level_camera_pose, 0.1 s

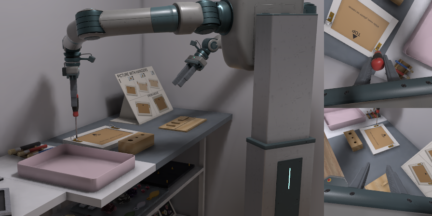R 79 336 2134, -64 71 -29, -41 1 91, 50. L -386 385 1877, 0 100 0, 13 0 -99, 33. Base. Camera 580, 0 21 98, 100 0 0
R520584784436571471459501591050 L403596719500600500513500401033 B500500500

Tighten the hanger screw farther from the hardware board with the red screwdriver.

L404596719500600500569500428000
